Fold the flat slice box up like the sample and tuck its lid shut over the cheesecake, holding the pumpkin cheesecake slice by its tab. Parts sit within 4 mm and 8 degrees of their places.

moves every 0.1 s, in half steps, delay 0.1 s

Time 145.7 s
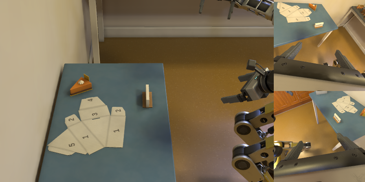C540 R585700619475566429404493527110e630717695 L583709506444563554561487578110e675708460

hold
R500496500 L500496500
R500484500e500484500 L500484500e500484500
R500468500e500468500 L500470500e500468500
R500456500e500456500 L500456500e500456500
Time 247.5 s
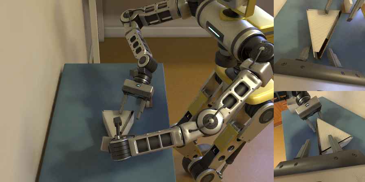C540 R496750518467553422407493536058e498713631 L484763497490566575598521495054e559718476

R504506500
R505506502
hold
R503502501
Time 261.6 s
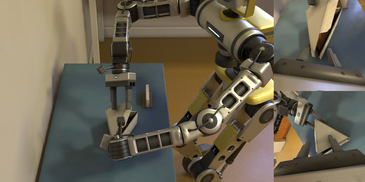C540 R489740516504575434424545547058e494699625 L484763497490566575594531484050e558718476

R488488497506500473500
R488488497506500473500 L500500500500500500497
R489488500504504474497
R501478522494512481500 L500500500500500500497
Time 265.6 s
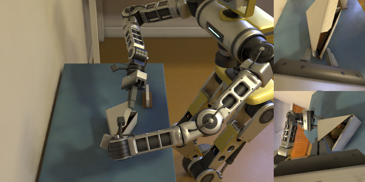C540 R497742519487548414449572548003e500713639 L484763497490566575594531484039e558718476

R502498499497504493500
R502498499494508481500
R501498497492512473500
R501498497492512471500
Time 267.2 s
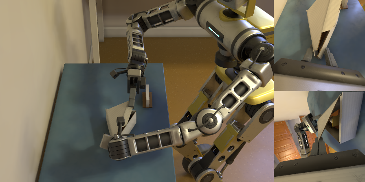C540 R498740519490539409496592540001e505723641 L484763497490566574594531485035e558718476

R496506502511488530500
R496506502511488530500
R501504502511488530500
R499502503509488531500e489478496
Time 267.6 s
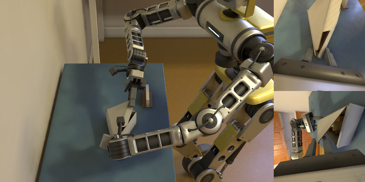C540 R497741519489544411472585546022e502718640 L484763497490566575594531485034e558718476

R498504501508488529500
R499504503510488528500
R499502503508490523500
hold
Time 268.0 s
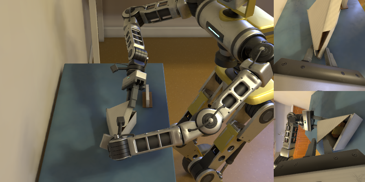C540 R497742519487548413452573548022e500714639 L484763497490566575594531485034e558718476

hold
R502500504502500499503
R508492518
R514484536501500502509
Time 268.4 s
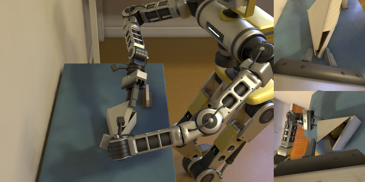C540 R498741521487549414449571548025e500713640 L484763497490566575594531485034e558718476

R512480543509494509500
R508482538518486516507e489442520
R503484527522480521500e484430507
R499488518523480523506
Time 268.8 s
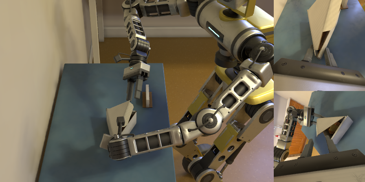C540 R500738528488555417440563550041e500707645 L484763497490566575594531485034e558718476

R496490511523480523500
R494492507523480523505
R493494505523480523500
R493494503523480523505
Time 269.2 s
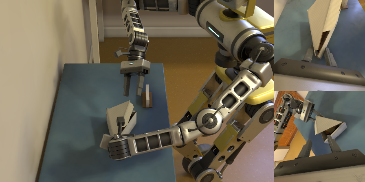C540 R499736531489566426424543549052e497696644 L484763497490566575594531485034e558718476

R491496500523482523500
R492496497523482523503
R492500492523482523500
R491506484523480523500e492470453
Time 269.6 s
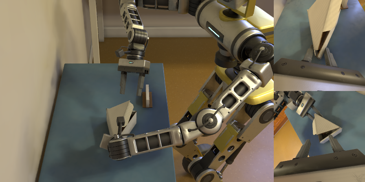C540 R497735530487576436412521543060e495689638 L484763497490566575594531485034e558718476

R486518464520484520500e493476435
R483528446516488517500e495490424
R484530444509492509500
R488522453502496504500
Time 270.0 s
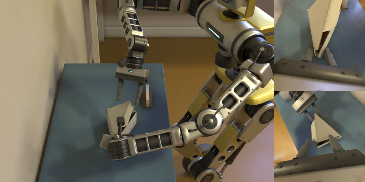C540 R494739522483582445406503534060e494684625 L484763497490566575594531485034e558718476

R493514475501500502500
hold
hold
hold
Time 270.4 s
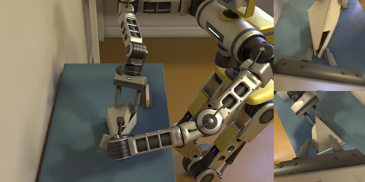C540 R493742517482582446406502534060e494686618 L484763497490566575594531485034e558718476

hold
R498502501500500500494
R495504502
R493506505500500500494
R494508507500500500496
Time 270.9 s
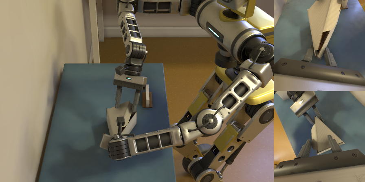C540 R492742517482582446406502534054e494686618 L484763497490566575594531485034e558718476

R494510507
R490510507
R488510507
R486510508
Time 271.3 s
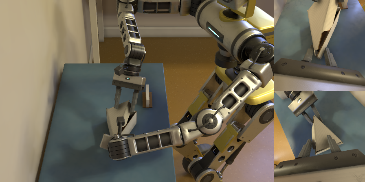C540 R491743519482582446406502533050e493687619 L484763497490566574594531485034e558718476

R489504505
R491502504501500502494
R496500502504494514500
R499502503507490525494
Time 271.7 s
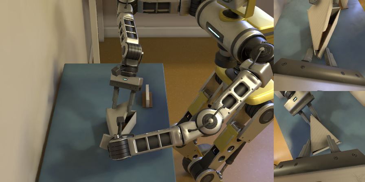C540 R489744520482582446406502534045e493688621 L484763497490566574594531485034e558718476

R502504499508488534500
R500506500507490532495
R500500500504494520500
R498500501502498505507
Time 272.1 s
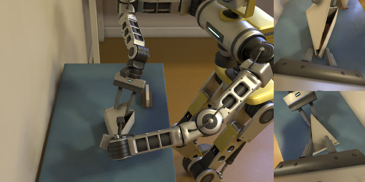C540 R489745520468579448406478525035e494686618 L484763497490566575594531485034e558718476

R500498500497504488500
R501498497492510473508
R501498497492512466500
R503496497493512468500
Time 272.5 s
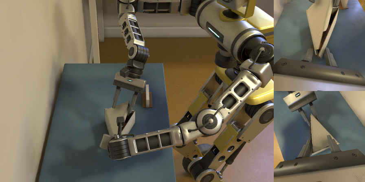C540 R489745520473581448405486528050e493686619 L484763497490566575594531485034e558718476

R509494496494508481500
R514492492497502493510
R519488487499500498500e501488487
R517484488
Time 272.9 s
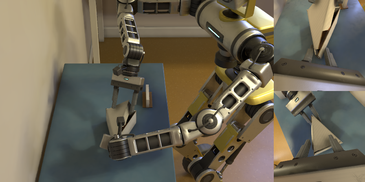C540 R491744519482582445406502534060e493688620 L484763497490566574594531485033e558718476

R510490493
hold
L500500500500500500497
L500500500500500500496
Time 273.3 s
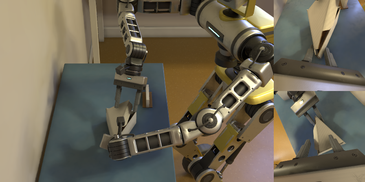C540 R493742517482582446406502534060e494686618 L484763497490566575594531485033e558718476

hold
R500500500
hold
L500498500501502502496
L500498500501502502509
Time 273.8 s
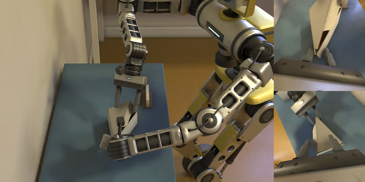C540 R493742517482582446406502534060e494686618 L484763497490566575594531485031e558718476

L500500500500500500500
R505490517499500498500 L500500500500500500517
R517474547497502497500
R521466563492508492495
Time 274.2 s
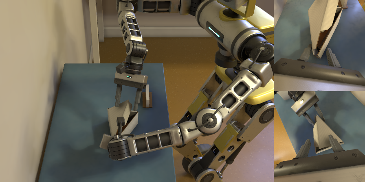C540 R494740520483582445406503534060e493686619 L484763497490566575594531484048e558718476

R521470557485514485500
R515482539480518480495 L502500504
R512492523479518481500 L501500508
R512496512479518481495 L501500508500500500495
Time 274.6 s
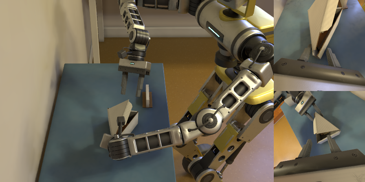C540 R498735531485576436412520543050e495687637 L484763498490566575594532484048e558718476

R510500509480518478500
R510502507480518478495 L502502499500498500495
R511504504479518481500e509528526
R512504501479518481495e510528522
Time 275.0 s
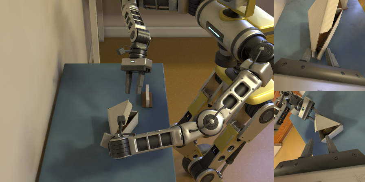C540 R500735532487568428421537550040e496692642 L484763498490566575594532485041e559719476

R510504502479518481500
R509504500479518481495
R508506499478518479500
R507508495480518478495
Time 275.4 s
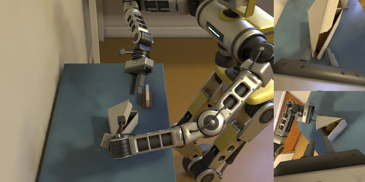C540 R502736532486558420435555552030e499699647 L484763498490566575594532485041e559719475

R502508490480520480500
R500506491483516486497
R500502496
R499500498
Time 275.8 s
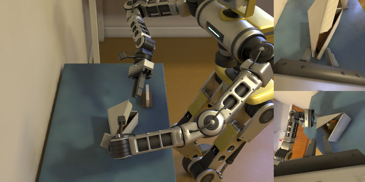C540 R503737531482549415449570551022e502709649 L484763498490566575594532485041e559719475

hold
hold
hold
R488504473500500491500e486490473
R475508448502500484500
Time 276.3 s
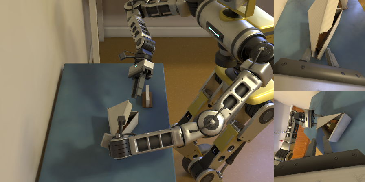C540 R502737530483549415449570551022e501709647 L484763498490566575594532485041e559719475

R475514443503500488500
R484516459
R490510478
hold
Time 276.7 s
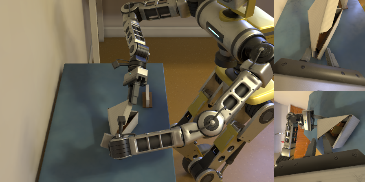C540 R498740520486552415455573552022e498709639 L484763498490566575594532485041e559719475

R500500500
hold
R500500500500500500495
hold
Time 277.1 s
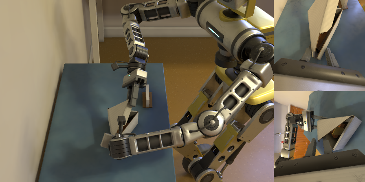C540 R498740520486551415454573552022e498710638 L484763498490566575594532485041e559719475

R500500500500500500495
hold
R500500500500500500497
hold
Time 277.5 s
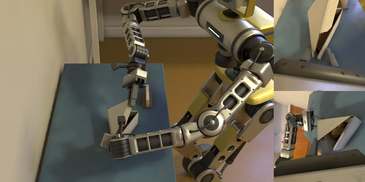C540 R498740520486551415454573552012e498710638 L484763498490566575594532485041e559719475

R500500500500500500497
hold
R500498500499502498497
R500498500495506489500
